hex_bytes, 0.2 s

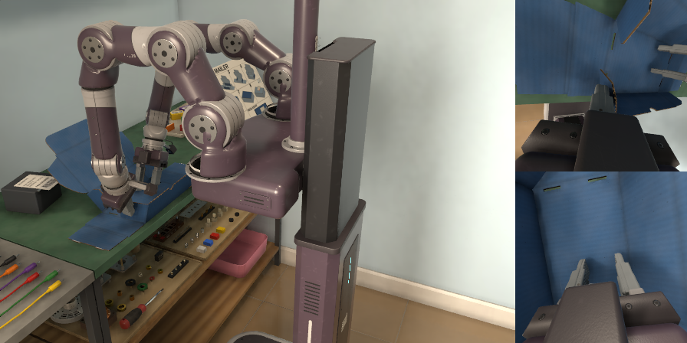R -347 711 1324, -17 90 -40, -92 0 39, 46. L -351 673 1128, -2 88 48, 37 -44 82, 0. Base. Camera 731, 0 44 90, 100 0 0

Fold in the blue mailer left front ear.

8008008008008008008317F093D89C7E17B37F8FFA800800800
